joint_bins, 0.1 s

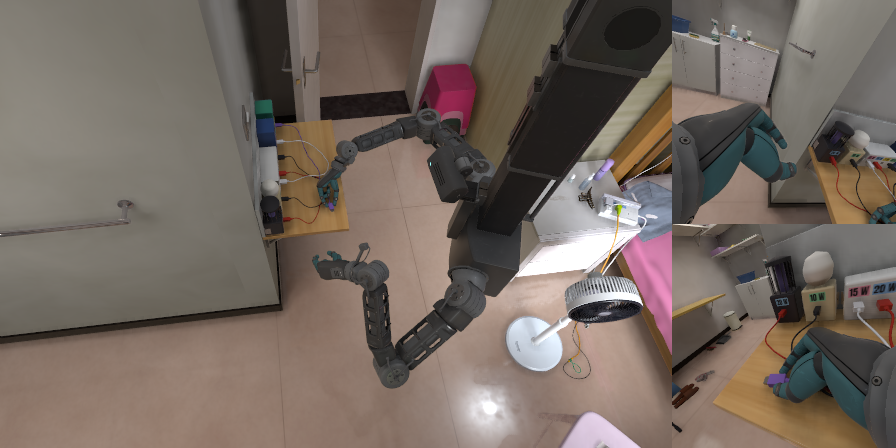R joints 80 52 -84 92 125 -44 10, 571 -96 815, -35 66 -67, 88 47 -1, 6, tips 15 32 125, 16 62 125, 7 44 67, -10 41 59. L joints 44 46 -7 132 52 -95 92, 511 225 1009, 41 -65 -64, -84 -54 1, 14, tips 16 -26 125, 15 -68 125, 6 -44 74, -10 -40 66. Torso joints 112. Base. Camera 329 854 2357, 11 -49 -87, -97 -25 1

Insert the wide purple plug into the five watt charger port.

134 132 123 136 117 138 147 0 128 128 128 128 128 128 128 128 128 128 128 128 128 128 128 128 128 128 128 38 128 128 128 128 128 128 128 128 128 128 128 128 128 128 128 128
